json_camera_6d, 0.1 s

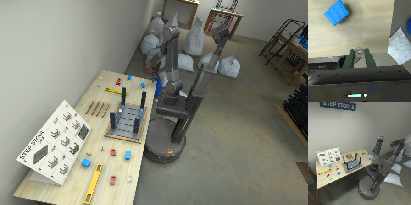R -10 -234 1673, -16 72 68, 12 -67 73, 26. Base. Camera 1047, 16 -71 -68
{"arm": {"position": [-0.010, -0.234, 1.673], "rotation": [-0.980, -0.200, -0.018, 0.123, -0.669, 0.733], "gripper": 0.026}, "base": [0.000, 0.000, 0.000]}

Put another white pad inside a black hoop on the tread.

{"arm": {"position": [-0.005, -0.261, 1.619], "rotation": [-0.980, -0.198, -0.018, 0.122, -0.667, 0.735], "gripper": 0.000}, "base": [0.000, 0.000, 0.000]}
